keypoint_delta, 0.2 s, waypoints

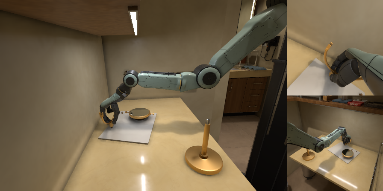R -188 375 673, 0 100 0, -98 0 21, 12, tips 20 40 148, 31 71 150, 8 71 150, -13 50 71. Base. Camera 426, -1 33 94, 100 4 0

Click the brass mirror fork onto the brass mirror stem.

R502467498489500503512500498t501513496i499493498m500493497r500501497 B500500500
